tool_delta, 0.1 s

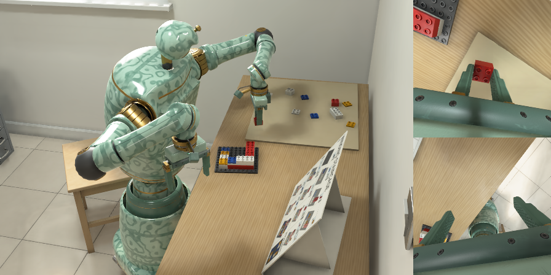R -97 910 1151, 1 100 0, -85 1 -53, 110. L 154 1062 1705, 0 100 1, -9 -1 100, 31. Base. Camera 1144, -3 56 83, 100 5 0

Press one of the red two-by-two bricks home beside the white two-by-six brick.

R500500500500500500500 L534456500501500512489 B500500500
